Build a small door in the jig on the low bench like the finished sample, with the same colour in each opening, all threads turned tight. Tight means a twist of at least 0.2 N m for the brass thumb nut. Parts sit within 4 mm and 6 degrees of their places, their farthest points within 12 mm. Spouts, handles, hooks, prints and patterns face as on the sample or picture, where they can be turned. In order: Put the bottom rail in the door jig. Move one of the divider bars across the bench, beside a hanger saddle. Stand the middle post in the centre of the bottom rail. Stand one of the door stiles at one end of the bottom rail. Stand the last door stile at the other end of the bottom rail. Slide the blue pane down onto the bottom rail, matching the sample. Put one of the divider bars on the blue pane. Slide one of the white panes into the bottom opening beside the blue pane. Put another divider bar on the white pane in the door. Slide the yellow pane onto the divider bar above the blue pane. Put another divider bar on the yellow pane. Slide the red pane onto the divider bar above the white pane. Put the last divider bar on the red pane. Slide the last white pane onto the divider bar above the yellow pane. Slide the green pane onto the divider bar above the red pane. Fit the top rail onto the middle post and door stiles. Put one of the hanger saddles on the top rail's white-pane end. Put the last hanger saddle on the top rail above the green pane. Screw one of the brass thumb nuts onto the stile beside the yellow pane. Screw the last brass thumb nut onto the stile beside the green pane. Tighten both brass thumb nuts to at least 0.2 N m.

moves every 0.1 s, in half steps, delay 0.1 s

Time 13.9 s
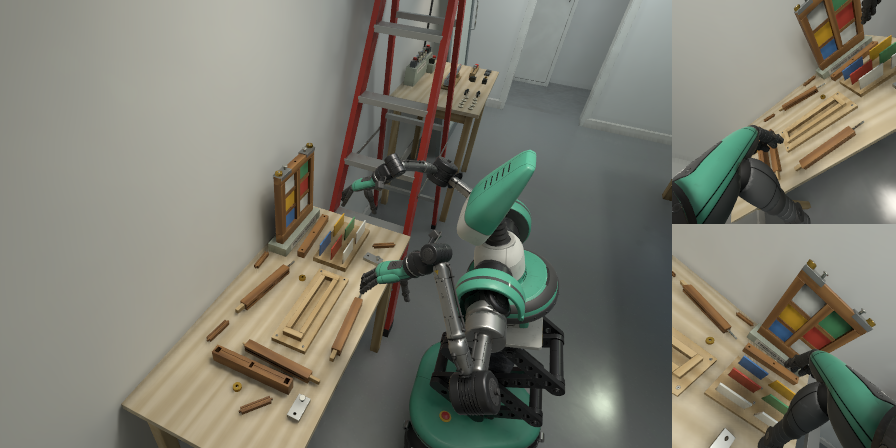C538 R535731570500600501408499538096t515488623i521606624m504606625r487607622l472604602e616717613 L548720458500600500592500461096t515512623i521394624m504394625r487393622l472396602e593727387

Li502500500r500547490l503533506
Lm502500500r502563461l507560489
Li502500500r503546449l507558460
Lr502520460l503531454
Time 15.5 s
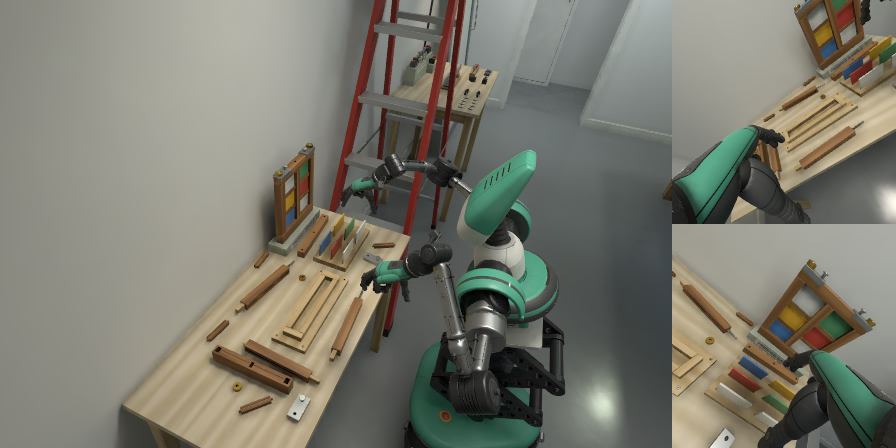C538 R535731570500600501408499538096t515488623i524605624m506606625r490540570l478539562e616717613 L548720458500600500592500461096t515512623i524395624m506394625r490460566l479461560e593727387

R502490499 L502492499
R504478498r500500498e497500493 L504480498501500502500e502484499
R504464498501500502500r500500499e497494488 L504468498e507468497
R504454498e500482485 L504456500e507456497
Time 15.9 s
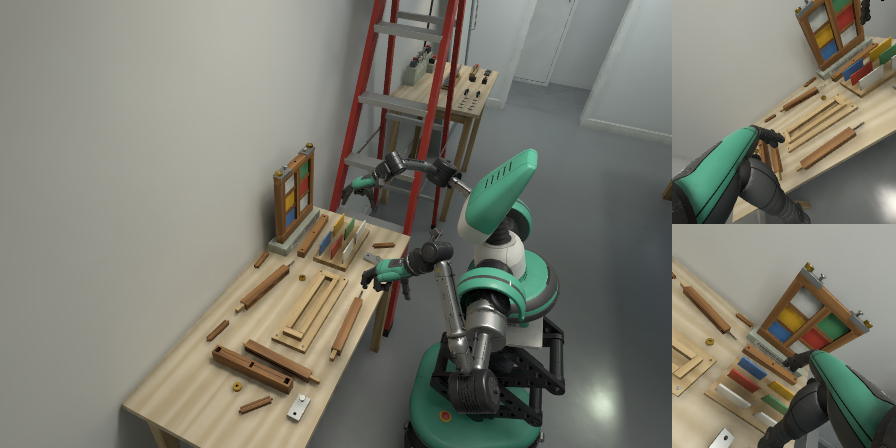C538 R535728570499600501408499538096t515488623i524605624m506606625r490540567l479539560e616717612 L548717458499600500592501461096t515512623i524395624m506394625r490460566l479461560e593726387

R504452498e499478483 L506454500e504454498
R502458499500500500500e502476484 L502458499e506456498
R500464500e505474487 L498462501e509458496
R500466500e508472488 L500464500e511458495
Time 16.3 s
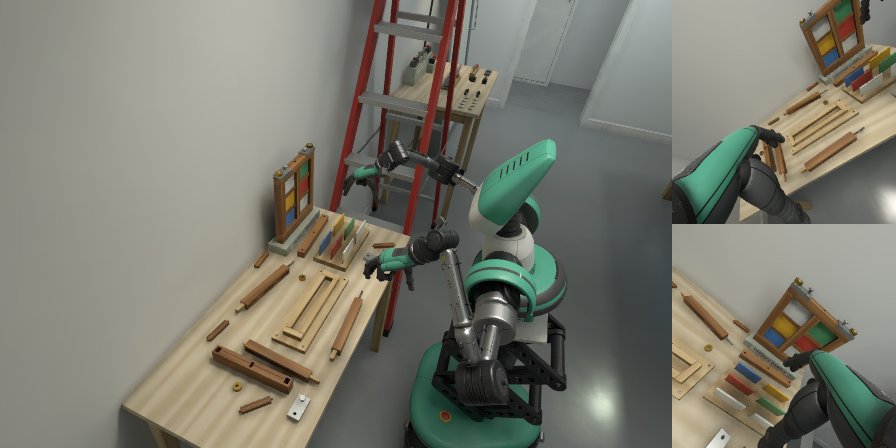C538 R536716570499600501408498538096t515488623i524605624m506606625r490540566l479539560e616710608 L549707458499600500592501462096t515512623i524395624m506394625r490460566l479461560e595713387

R500468500e508470488 L502466499e513460495
R500464500e508468488 L500462500e511458495
R500464500e505470487 L501462502e509458496
R500468500e506472489 L501468502e511462495
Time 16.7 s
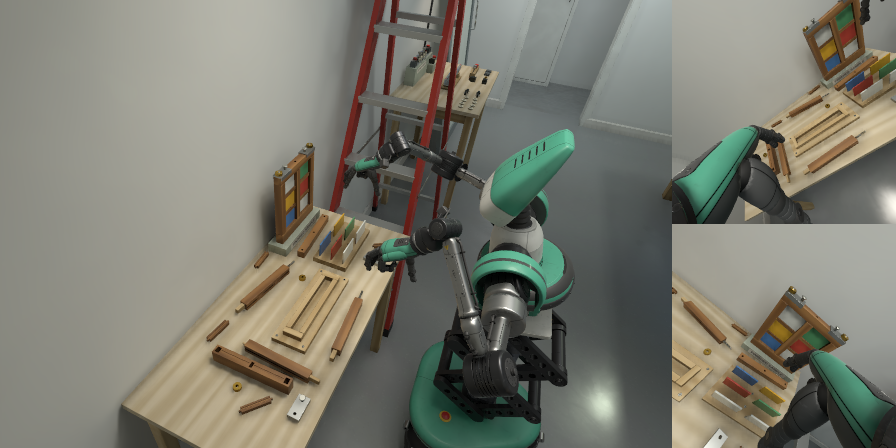C538 R536708570499600501408498538096t515488623i524605624m506606625r490540566l479539560e617703606 L549698458499600500592501462096t515512623i524395624m506394625r490460566l479461560e597703386

R500468500e506472489 L498470501e511462495
R500466500e506470489 L498466501e511460495
R500466500e506470489 L501464502e511458495
R500464500e505470487 L501464502500502500500e511456495
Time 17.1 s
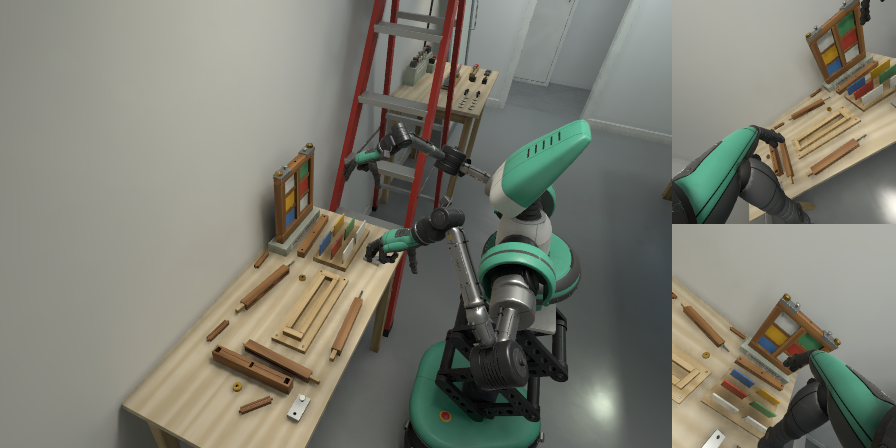C538 R535702570499600501408498538096t515488623i524605624m506606625r490540566l479539560e618698604 L548692458499600500592501462096t515512623i524395624m506394625r490460566l479461560e598697385

R500464500e505468487 L500462500e511454495
R500462500e505466487 L500460500e511452495
R498464501e505466487 L498462501e511452495
R498462501e505468485 L498460501e509450496
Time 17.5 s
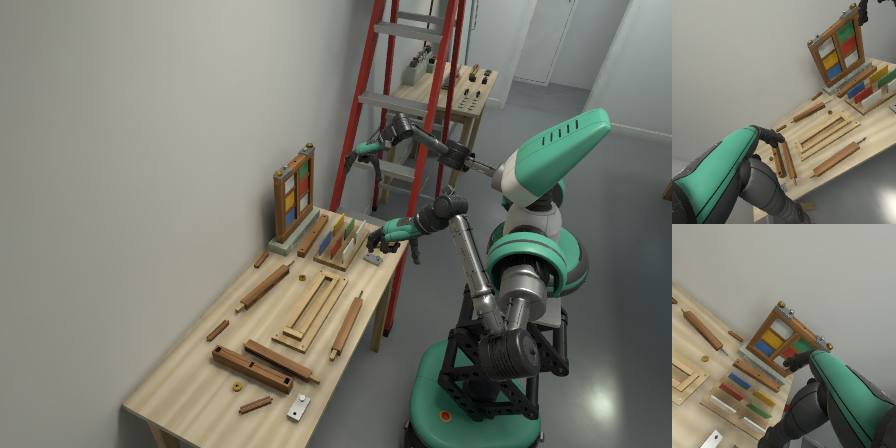C538 R535694570499600501408498538096t515488623i524605624m506606625r490540566l479539560e619691601 L548684458499600500592501461096t515512623i524395624m506394625r490460566l479461560e600686385

R500464500499500498500e502470484 L499460503e509448496
R500470500e502474484 L499468503e511450495
R498478501e503484486 L498478501e511462495
R498492501e497500488 L498490501501500497500e506480498
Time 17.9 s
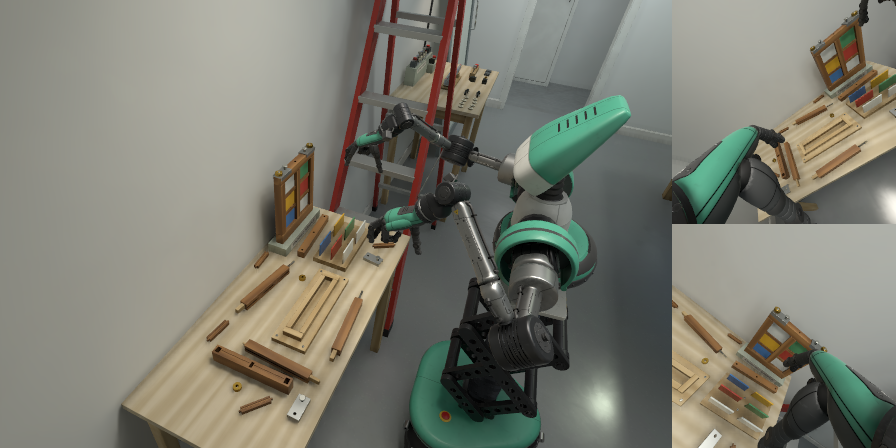C538 R535686570499600501407499538096t515488623i524605624m506606625r490540566l479539560e620684596 L548676459499600500592501461096t515512623i524395624m506394625r490460566l479461560e603673384

Re495508493 Le500494500
L498500501500500500500
hold
L503496501
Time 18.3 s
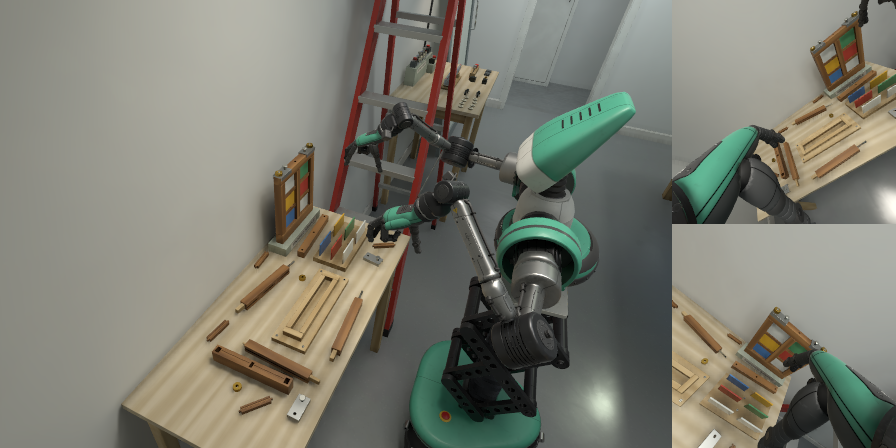C538 R535687570500600501408499538096t515488623i524605624m506606625r490540566l479539560e620685596 L547676459500600500592500461096t515512623i524395624m506394625r490460566l479461560e603673384

hold
B501502500
R500498500 B506507499
B512515498
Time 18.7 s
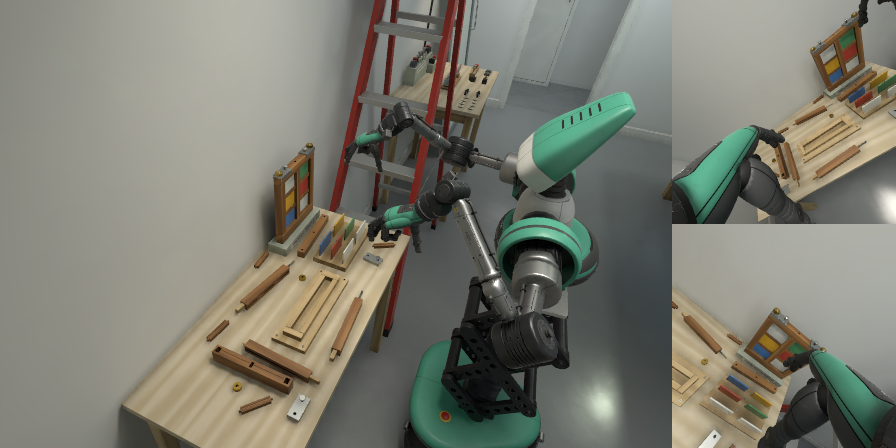C538 R535686570499600501408499538096t515488623i524605624m506606625r490540566l479539560e620685595 L548676459500600500592500461096t515512623i524395624m506394625r490460566l479461560e603673384

B518523497
B524529497
B529535497
B532539496
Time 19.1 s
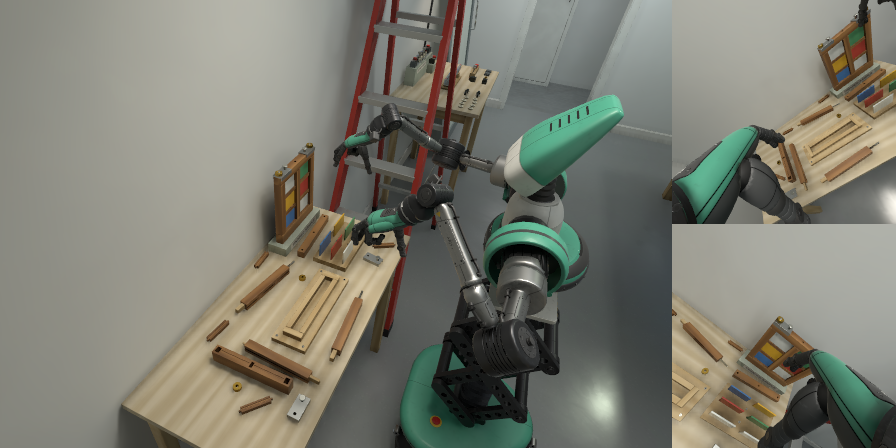C538 R523686565499600501408499539096t515488623i524605624m506606625r490540566l479539560e610685590 L535676453500600500592500460096t515512623i524395624m506394625r490460566l479461560e592673379

B535543495
B538546494
B539548494
B539548495
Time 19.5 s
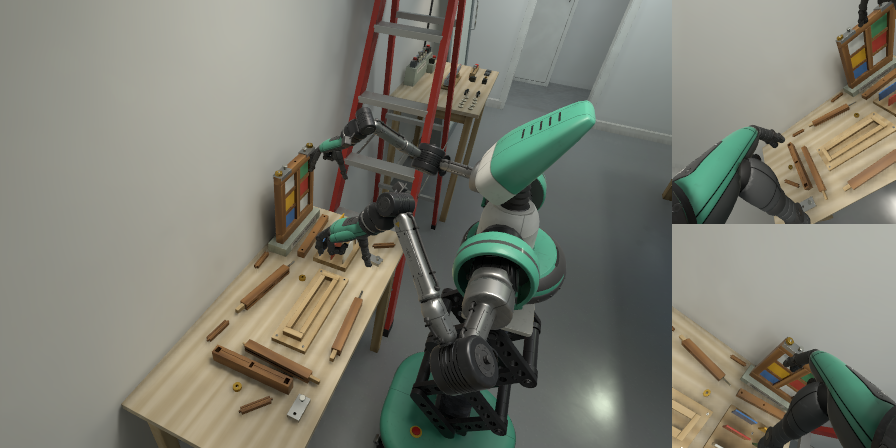C538 R499686554499600501409499540096t515488623i524605624m506606625r490540566l479539560e585685577 L509676442500600500591500459096t515512623i524395624m506394625r490460566l479461560e562673365

B539547495
B538546495
B535543495
B531538496
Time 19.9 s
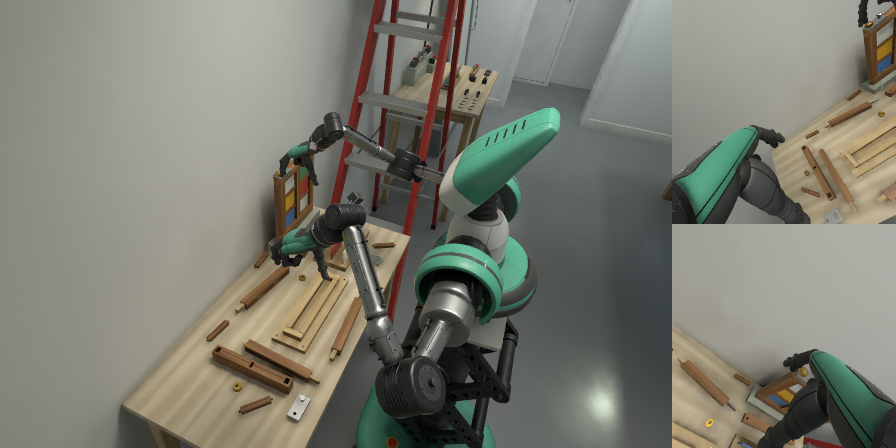C538 R477686544500600501409499542096t515488623i524605624m506606625r490540566l479539560e563685566 L485676432500600500590500457096t515512623i524395624m506394625r490460566l479461560e538673355

B527533496
B522527497
B517521497
B511514498
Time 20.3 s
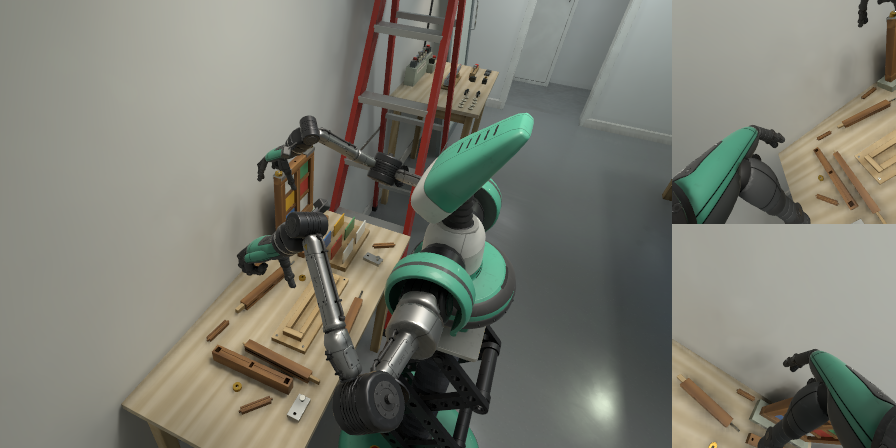C538 R464687538500600501410499543096t515488623i524605624m506606625r490540566l479539560e552685560 L472676426500600500590500456096t515512623i524395624m506394625r490460566l479461560e525673350

hold
hold
hold
hold
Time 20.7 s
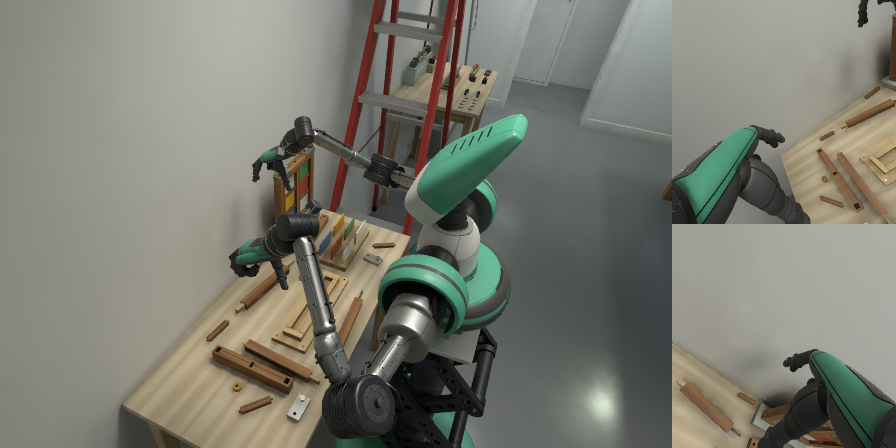C538 R462686538500600501410499543096t515488623i524605624m506606625r490540566l479539560e549685558 L469676425500600500590500456096t515512623i524395624m506394625r490460566l479461560e520673348

hold
hold
hold
L499502498500502500500
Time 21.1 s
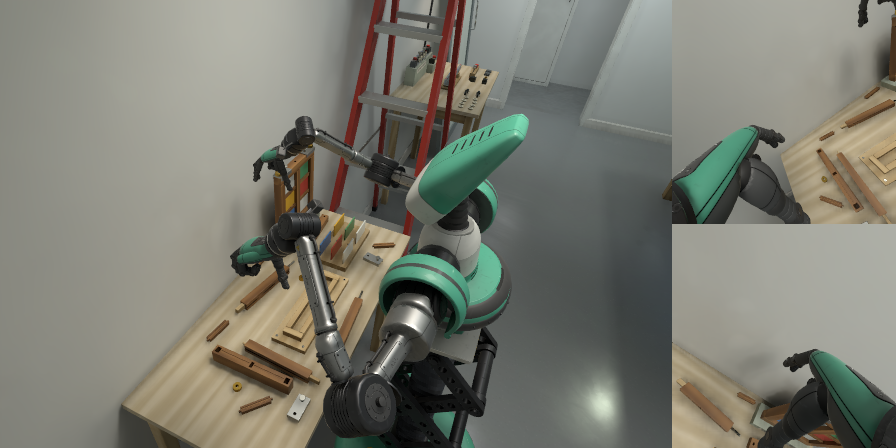C538 R462686538500600501410499543096t515488623i524605624m506606625r490540566l479539560e549685558 L469676425500600500590500456096t515512623i524395624m506394625r490460566l479461560e520673348

L495510494499504498500
L485524487498508496500
L476536482497514495500
L470550479497518495500
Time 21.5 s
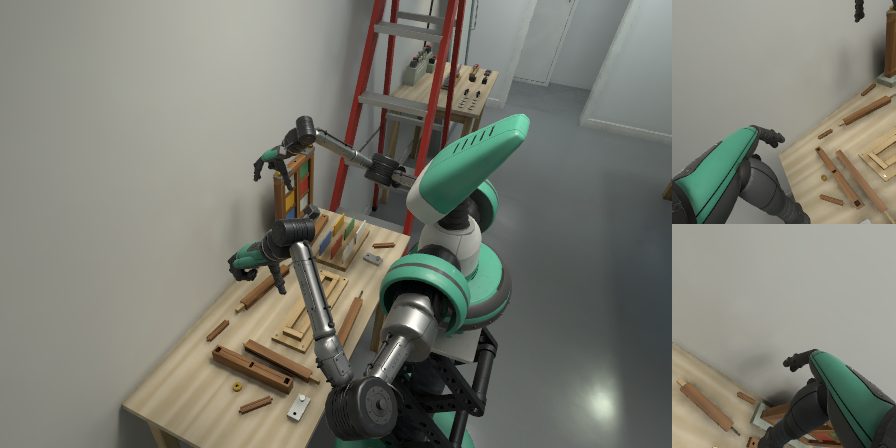C538 R463686538499600501410499543096t515488623i524605624m506606625r490540566l479539560e549685558 L466681423503600499587497451096t515512623i524395624m506394625r490460566l479461560e521676347

Re500500500 L468562480499522494500e505546497
L467574482499526494500e501556502
L469584490500532496500e500560504
L472596498500536496500e503560505
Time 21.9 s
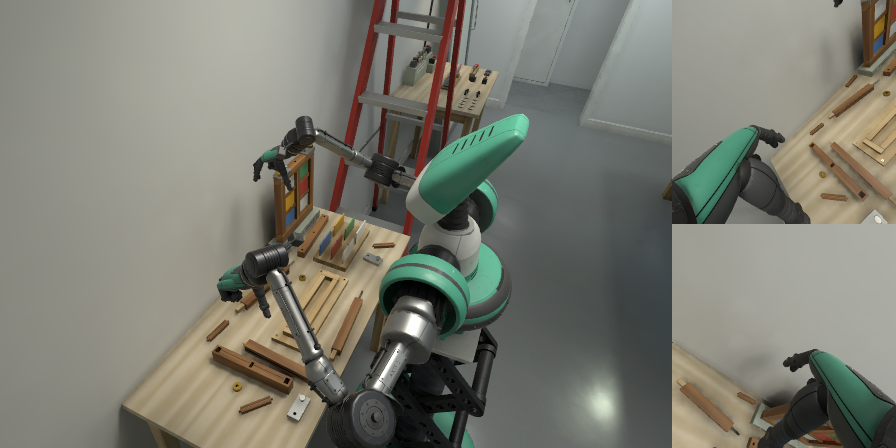C538 R462686538499600501410499543096t515488623i524605624m506606625r490540566l479539560e549685558 L460694419506600497578493437096t515512623i524395624m506394625r490460566l479461560e522684347

L475604508503540496500e499560512
L479608521504542500500e492564521
L488610535505544502500e493566523
L495606546504546503500e489560527
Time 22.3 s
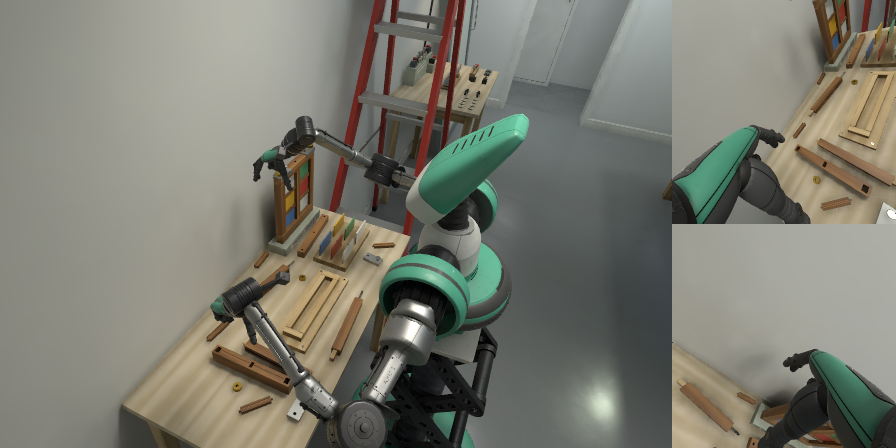C538 R462686538499600501410499543096t515488623i524605624m506606625r490540566l479539560e549685558 L455717422508600497555493417096t515512623i524395624m506394625r490460566l479461560e521697350

L501600553504544505500e486554531
L506590559505542506500
L512580558506540508500
L512566554506534508500e490534529
